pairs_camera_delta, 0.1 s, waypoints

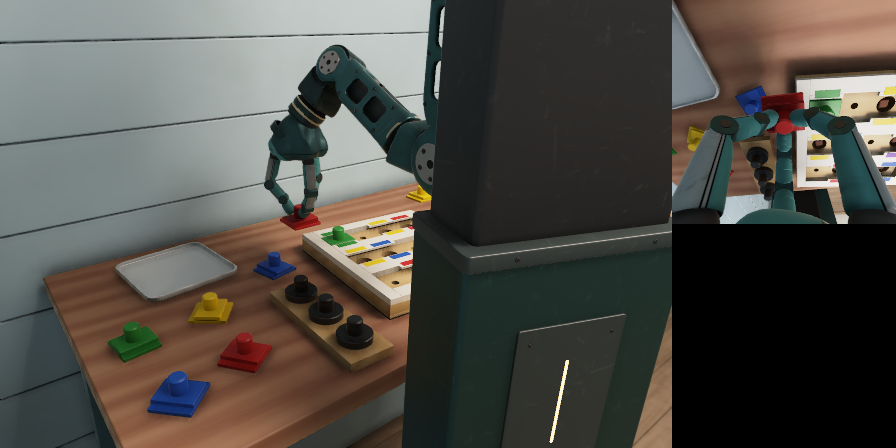R -64 -30 898, -1 93 38, 100 3 -5, 16, tips 0 -16 151, 14 8 151, -14 8 151. Base. Camera 411, 0 -93 -37

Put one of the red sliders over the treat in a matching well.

position x=+90 y=-12 z=+34 rotation rx=+0.0 ry=+2.7 rz=+0.7 grip=-14 thumb thumb_x=+0 thumb_y=+14 thumb_z=-7 index index_x=-18 index_y=-10 index_z=-10 middle middle_x=+18 middle_y=-10 middle_z=-10 | base forward=+0 left=+0 turn_left=+0.0
